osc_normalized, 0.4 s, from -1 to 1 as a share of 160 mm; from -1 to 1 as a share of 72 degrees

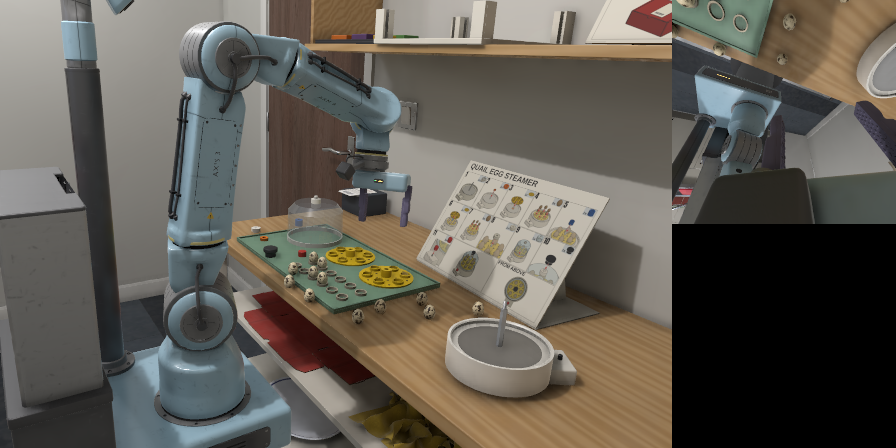R 392 -5 223, -13 -11 -98, 61 -80 1, 70. Base. Camera -207 -810 514, 53 80 -30, 84 -54 4

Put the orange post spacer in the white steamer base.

[0.009, 0.570, -0.059, -0.026, 0.040, 0.179, -0.35, 0.000, 0.000, 0.000]
